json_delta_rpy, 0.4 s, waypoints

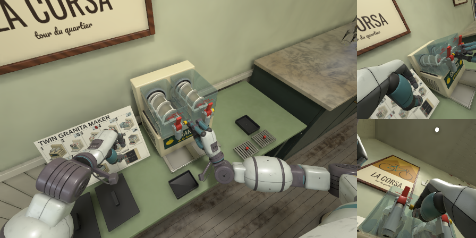R 665 -201 265, 99 13 5, -3 -9 100, 0, tips 21 50 154, 25 66 156, 9 55 87. L 663 103 305, 21 -25 -94, -83 46 -31, 12, tips 21 -36 153, 23 -81 155, 9 -54 93. Base. Camera 255 81 869, 58 -31 -75, -50 -86 -2

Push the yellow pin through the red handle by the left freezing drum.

{"right": {"position": {"x": -1.4, "y": 12.0, "z": 0.6}, "rotation": {"roll": -0.1, "pitch": 0.0, "yaw": 0.1}, "thumb": {"thumb_x": -0.1, "thumb_y": 3.3, "thumb_z": -1.2}, "index": {"index_x": 0.4, "index_y": -4.2, "index_z": -1.1}, "middle": {"middle_x": 0.0, "middle_y": -0.5, "middle_z": 1.5}}, "left": {"position": {"x": 0.2, "y": 0.5, "z": -0.2}, "thumb": {"thumb_x": 0.0, "thumb_y": 0.1, "thumb_z": 0.0}, "index": {"index_x": -0.2, "index_y": 0.7, "index_z": 0.0}, "middle": {"middle_x": -0.3, "middle_y": 0.6, "middle_z": 0.5}}, "base": {"forward": 0.1, "left": 0.0, "turn_left": 0.0}}
